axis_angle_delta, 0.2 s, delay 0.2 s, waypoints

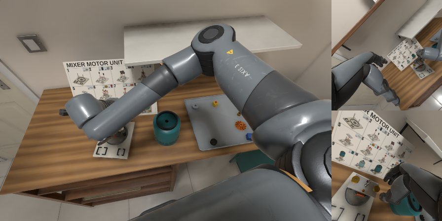R 504 52 1084, -1 0 -100, 84 -54 0, 35, tips 16 21 124, 26 73 125, 6 73 125, -13 40 67. L 390 328 1486, 0 1 -100, -94 35 0, 96, tips 17 13 122, 29 -106 123, 6 -107 125, -18 -107 121. Base. Head -20 54. Camera 119 -24 1590, 56 -20 -80, -34 -94 0

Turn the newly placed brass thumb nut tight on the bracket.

right position: 1.0 0.4 0.8; rotation: 0.02 -0.01 1.00 17.8; thumb: 0.0 0.0 0.0; index: 0.0 0.0 0.0; middle: 0.0 -0.1 0.0; ring: 0.0 0.0 0.0
left position: -0.1 0.0 0.1; rotation: 0.21 -0.98 0.01 0.1
base: 0.0 0.0 0.0
head: 0.2 -0.1
